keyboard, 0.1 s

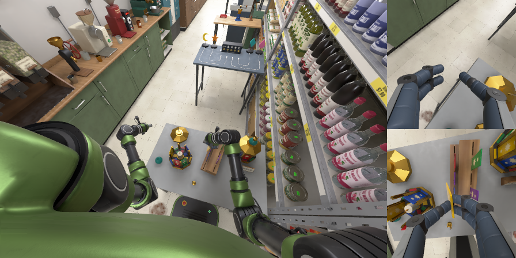R 112 753 364, 2 98 18, 95 4 -31, 0, tips 0 -7 143, 12 7 146, -12 7 146. L -361 794 529, -20 79 59, 94 -2 34, 27, tips 0 23 146, 12 -22 147, -12 -21 147. Base. Camera 1006, 0 84 54, 100 0 0

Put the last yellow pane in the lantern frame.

R> a22 s3 k3 q1 l2
